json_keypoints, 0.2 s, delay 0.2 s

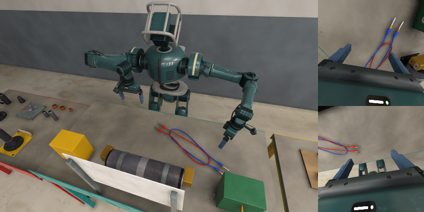R 408 -83 288, 0 0 -100, 0 -100 0, 110. L 422 460 118, 13 -19 -97, 91 -35 19, 110. Base. Camera 989 319 918, -65 -27 -71, -31 95 -7
{"right": {"points": [408.2, -83.0, 407.6, 408.2, -18.0, 287.7, 408.1, -148.0, 287.6]}, "left": {"points": [406.4, 482.7, 234.6, 481.6, 436.7, 130.4, 362.7, 482.8, 105.3]}, "base": [0.0, 0.0, 0.000]}

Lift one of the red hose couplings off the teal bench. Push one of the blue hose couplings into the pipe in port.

{"right": {"points": [408.1, -83.5, 407.2, 408.1, -18.4, 287.2, 408.0, -148.4, 287.1]}, "left": {"points": [449.3, 438.2, 196.9, 520.7, 405.3, 85.4, 401.5, 454.8, 70.1]}, "base": [-0.1, 0.0, 0.000]}
